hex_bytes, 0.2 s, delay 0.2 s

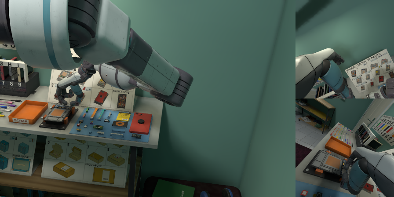R -307 659 1297, 1 100 0, -96 1 29, 4, tips 24 40 133, 27 75 136, 9 54 81. L -343 198 1369, 0 100 0, -2 0 -100, 119, tips 22 14 152, 30 -130 154, 6 -130 154. Camera 707, 3 42 91, 100 -7 0

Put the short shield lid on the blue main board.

7F18138207FE8037DDFFE800800800800800800800800800800801800800800800000800800800800800800800800800
